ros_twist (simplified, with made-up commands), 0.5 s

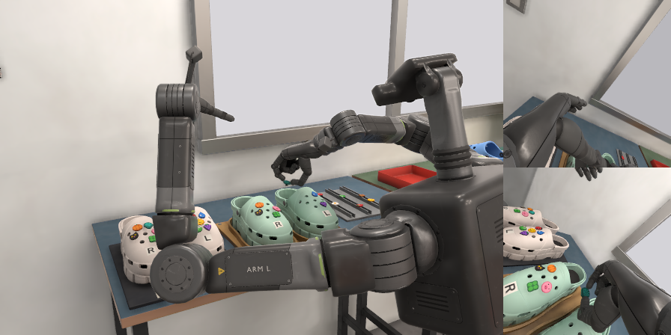R 529 25 154, 26 12 -96, 86 42 29, 7, tips 17 30 107, 18 61 109, 7 44 67, -10 42 60, -21 40 54. L 565 232 359, 21 -90 -38, -98 -21 -3, 96, tips 15 12 123, 21 -106 124, 4 -106 125, -13 -107 122, -28 -104 102. Base. Camera -279 761 509, 76 -58 -27, -61 -79 -3

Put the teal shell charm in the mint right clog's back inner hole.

right_twist: {linear: {x: -0.019, y: 0.112, z: -0.026}, angular: {x: 0.13, y: -0.07, z: -0.56}}
right_gripper: {position: 0.004}
right_thumb: {thumb_x: 0.000, thumb_y: -0.002, thumb_z: 0.001}
right_index: {index_x: 0.000, index_y: 0.000, index_z: 0.000}
right_middle: {middle_x: 0.000, middle_y: 0.000, middle_z: 0.002}
right_ring: {ring_x: 0.000, ring_y: 0.000, ring_z: 0.000}
right_little: {little_x: 0.000, little_y: 0.000, little_z: 0.000}
left_twist: {linear: {x: 0.000, y: 0.001, z: 0.000}, angular: {x: 0.00, y: 0.00, z: 0.00}}
left_gripper: {position: 0.096}
left_thumb: {thumb_x: 0.000, thumb_y: 0.000, thumb_z: 0.000}
left_index: {index_x: 0.000, index_y: 0.000, index_z: 0.000}
left_middle: {middle_x: 0.000, middle_y: 0.000, middle_z: 0.000}
left_ring: {ring_x: 0.000, ring_y: 0.000, ring_z: 0.000}
left_little: {little_x: 0.000, little_y: 0.000, little_z: 0.000}
cmd_vel: {linear: {x: 0.000, y: 0.000}, angular: {z: 0.000}}
